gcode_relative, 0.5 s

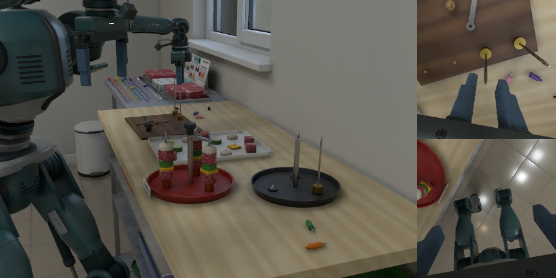R 346 -69 333, 0 0 -100, 0 -100 0, 110. L 72 739 169, 0 0 -100, -28 96 0, 24. Base. Camera 967 -852 499, -42 86 -30, 90 44 0

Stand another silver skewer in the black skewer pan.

T2 G91 G1 X0.1 Y-0.8 Z-35.1 A-0.1 B-0.5 C-0.2 S23.8
